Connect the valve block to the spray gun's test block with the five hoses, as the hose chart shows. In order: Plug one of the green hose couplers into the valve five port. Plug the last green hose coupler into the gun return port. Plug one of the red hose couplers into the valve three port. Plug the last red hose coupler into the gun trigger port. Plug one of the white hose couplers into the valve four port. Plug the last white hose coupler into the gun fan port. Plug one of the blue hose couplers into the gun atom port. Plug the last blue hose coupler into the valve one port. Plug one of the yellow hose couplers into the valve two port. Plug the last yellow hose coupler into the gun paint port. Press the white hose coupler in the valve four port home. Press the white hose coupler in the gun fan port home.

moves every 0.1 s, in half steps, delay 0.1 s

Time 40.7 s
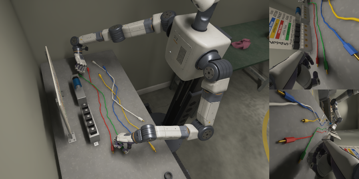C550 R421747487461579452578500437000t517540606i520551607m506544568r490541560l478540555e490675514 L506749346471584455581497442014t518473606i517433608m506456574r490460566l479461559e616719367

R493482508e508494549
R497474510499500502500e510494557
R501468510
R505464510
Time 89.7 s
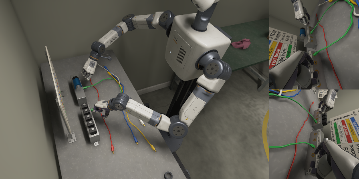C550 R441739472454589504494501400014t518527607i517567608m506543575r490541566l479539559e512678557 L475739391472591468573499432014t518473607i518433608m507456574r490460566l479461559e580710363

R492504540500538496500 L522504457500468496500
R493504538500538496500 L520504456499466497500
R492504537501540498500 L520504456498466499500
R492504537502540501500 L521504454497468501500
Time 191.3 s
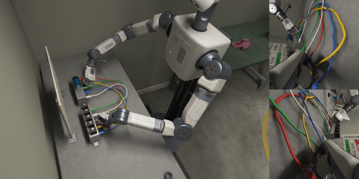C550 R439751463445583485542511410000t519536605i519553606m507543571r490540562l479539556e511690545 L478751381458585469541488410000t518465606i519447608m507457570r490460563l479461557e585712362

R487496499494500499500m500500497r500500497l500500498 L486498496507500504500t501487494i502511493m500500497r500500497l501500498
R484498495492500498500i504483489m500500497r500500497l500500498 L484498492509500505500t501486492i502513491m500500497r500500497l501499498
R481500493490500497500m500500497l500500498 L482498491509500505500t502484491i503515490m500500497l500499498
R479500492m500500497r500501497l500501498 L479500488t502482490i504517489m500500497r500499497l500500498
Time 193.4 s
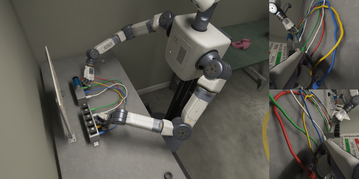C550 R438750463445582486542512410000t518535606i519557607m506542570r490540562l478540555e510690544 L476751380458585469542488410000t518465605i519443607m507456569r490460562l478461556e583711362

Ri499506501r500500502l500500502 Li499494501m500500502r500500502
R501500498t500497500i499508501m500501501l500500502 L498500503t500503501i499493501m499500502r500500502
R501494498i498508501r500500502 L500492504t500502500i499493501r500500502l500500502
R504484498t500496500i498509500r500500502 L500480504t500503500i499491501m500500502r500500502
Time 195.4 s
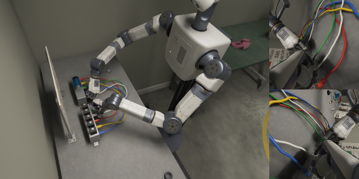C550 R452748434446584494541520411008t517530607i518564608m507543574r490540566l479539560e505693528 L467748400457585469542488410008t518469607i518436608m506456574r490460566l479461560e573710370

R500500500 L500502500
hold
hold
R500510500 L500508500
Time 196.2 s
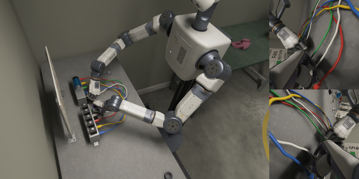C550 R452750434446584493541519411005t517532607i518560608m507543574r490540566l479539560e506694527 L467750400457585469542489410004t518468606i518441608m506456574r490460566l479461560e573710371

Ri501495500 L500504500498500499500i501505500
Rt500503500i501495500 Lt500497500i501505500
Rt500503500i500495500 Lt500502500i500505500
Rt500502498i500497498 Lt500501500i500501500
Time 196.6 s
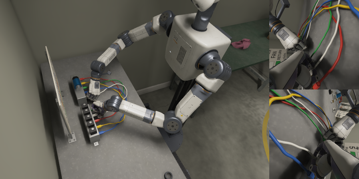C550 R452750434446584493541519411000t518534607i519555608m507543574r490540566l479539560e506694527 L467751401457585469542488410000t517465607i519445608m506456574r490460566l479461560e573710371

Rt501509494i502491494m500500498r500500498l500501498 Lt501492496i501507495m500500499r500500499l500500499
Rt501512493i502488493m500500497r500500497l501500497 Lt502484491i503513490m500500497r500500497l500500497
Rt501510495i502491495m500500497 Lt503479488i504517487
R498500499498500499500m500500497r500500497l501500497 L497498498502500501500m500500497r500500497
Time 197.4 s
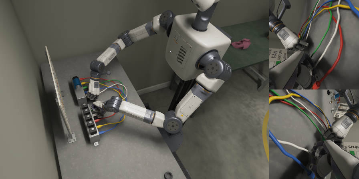C550 R451751434447585490541515410000t518536606i521553607m507544568r490540561l479539555e506694528 L467751400456585472542491409000t518464605i520446607m506456569r490460561l479460555e574710370

R487500494493500496500t502515492i503486491m500500497r500501497l500501498 L488500493507500504500t502483490i503516489m500500497l500500498
R483498494503500502500t502517491i504485490m500500497l500501498 L485500493497500498500t502481489i503518488m500500497r500499497l500500498
R481500493515500507500t502518490i504483489r500501498 L482498491485500493500m500500497l500500498
R482500491520502510500t502519489i504483488m500501498l500501499 L482498491479500492500l500499498
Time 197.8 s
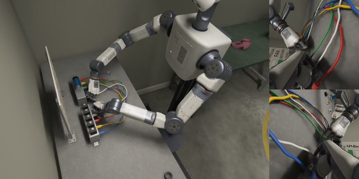C550 R451751434448585490542515410000t518536605i519553607m507544564r490541558l478540552e505694526 L467751400456585472541492409000t518463605i519446607m506456565r490459558l479460553e572709371

R484500492518502509500r500501499l500501499 L482500491481500493500m500499498r499499499
R483500494503500502500r500501499 L483500490496498500500
R484500495489500495500 L485500491513498506500
R490498497 L490500494r500498499
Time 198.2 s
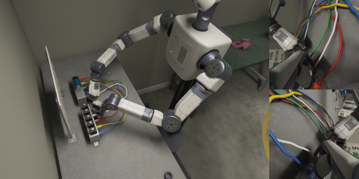C550 R451751434446584496541522412000t518536605i519553607m507545563r490542556l478541551e505694525 L467751400459585466541484410000t518463605i519447607m506455563r490458557l478459551e571709371

R494498499 L493500496503500502500
R495498497 L495500497497500501500
hold
hold
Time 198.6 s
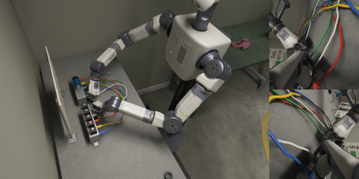C550 R451751434447584493541519411000t518536605i519553607m507545563r490542556l478541551e505694526 L467751400457585469541488410000t518463605i519447607m506455563r490457556l478459551e572710370

R497498498i504483489 L497500498t502482489
R500498500t501514493i502489493m500500502r500500502l500499501 L498500499t502486493i503512492m500501503r500501502l500500501
Rt500505498i500499498m500499505r500499504l500499503 Lt500496498i500502498m500501506r500501504l500501503
Rt500498501i499507501m499500508r500499506l501498507 Lt500502501i499494500m500501509r500504507l501502507
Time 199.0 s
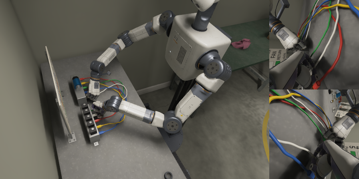C550 R451751434446584493541519411000t518536606i519553607m507544565r490542558l478541552e505694527 L467751400457585469541488410000t518464605i519446607m506456565r490458558l478459552e573710370

Rt499497501i498508501m499501507 Lt500503501i499493501m500500505r500502508l501502506
Rt500497501i499507501m500500502 L497500501t500503501i499493501
Rt500497500i500503500m500500502r500500502l500500502 Lt500503501i499494501m500500502l500500502
Rt500496500i500503500m500500502r500500502l500500502 L498498503t500504500i499492500m500500502l500500502
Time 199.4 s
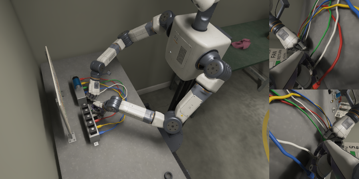C550 R451750434446584493541519411005t518533606i518562608m506544571r490541563l479539558e505694527 L467751400457585469541488410003t518467606i518441607m506456571r490460565l479461558e573710370

R500492500t500496500 L500490504t500503500i499492501m500500502r500500501
R501480503t500496500i500503500m500500502r500500502 L500480504t500504500i499490500m500500502
R502466504t500498500 L502468504i499492501m500500502
R504456505t499495500i499506499m500499501r500499501 L505456503t499507500i498490500
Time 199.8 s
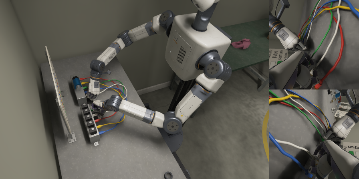C550 R451747434446584493541519411011t518529606i518564608m506544573r490541565l478539560e505693528 L467747400457585469541488410012t518471606i517431607m506456573r490460566l479461560e572709370

R511450516t498487503i497516503r500499501 L519452500t498515504i498485505
R519446535500502500500t496484510i497518509 L531450495500498500500t497517510i498485510
R516446562497510498500t497485509 L549450481503490499500t497514509i499490509
R507448581495518497500i499507506 L557448467505482499500i500497505
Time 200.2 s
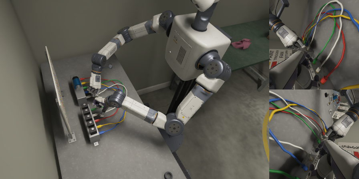C550 R454736441446584494538518409035t514513615i515583616m506544574r490540566l479539560e505689537 L473737399458585468544489411037t515488615i515414617m506456574r490460566l479461560e576709365

R497454594494524494500t500495502 L562454451507474500500t500504502
R493462596492528493500 L562460444507472500500e558514474
R488468600491530492500t501499501 L562466437507470500500
R485470598491530492500 L560468436507468500500
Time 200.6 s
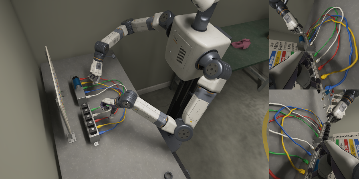C550 R453728461449586499521511403041t515508617i515585618m506544574r490540566l479539560e512681554 L486728388464587466560493420041t515491617i515415618m506456574r490460566l479461560e588712360

R483472602492530493500 L560470431508468498500
R481476601491530495500 L560474431508468498500
R480478602491530495500 L558476432507470500500
R479478600492530493500 L555480433507472500500
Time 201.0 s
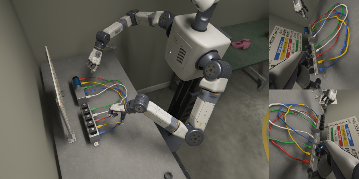C550 R449722483454588504500505400041t515508617i515585618m506544574r490540566l479539560e519670568 L499722374472589463576498435041t515492617i515415618m506456574r490460566l479461560e600711354

R479480592494526494500 L549482439507476500500e552496485
R482484580493520496500 L542484446504480500500
R485490563495516497500 L531488456503484499500
R488492547497512498500 L524492468501490498500
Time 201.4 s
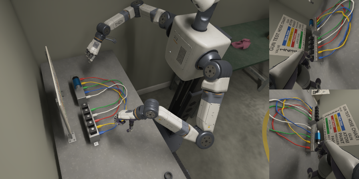C550 R446719499458590507485500401041t515508617i515585618m506544574r490540566l479539560e525658576 L509719362477590463585500447041t515492617i515415618m506456574r490460566l479461560e610710351

R493496526 L513496482501494498500
hold
R499502502
hold
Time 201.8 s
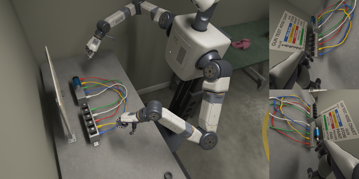C550 R445718503458591507482500402041t515508617i515585618m506544574r490540566l479539560e526656577 L510718360478590463586500450041t515492617i515415618m506456574r490460566l479461560e612710350

hold
hold
hold
hold
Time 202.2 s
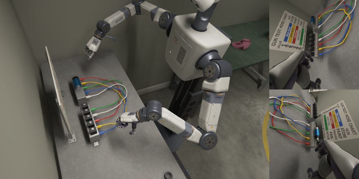C550 R445718503458591507482500402041t515508617i515585618m506544574r490540566l479539560e526656577 L510718360479590463586500450041t515492617i515415618m506456574r490460566l479461560e612710350

hold
hold
hold
hold
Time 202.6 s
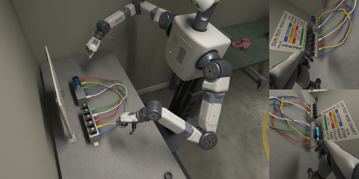C550 R445718503458591507482500402041t515508617i515585618m506544574r490540566l479539560e526656577 L510718360479590463586500450041t515492617i515415618m506456574r490460566l479461560e611710350

done
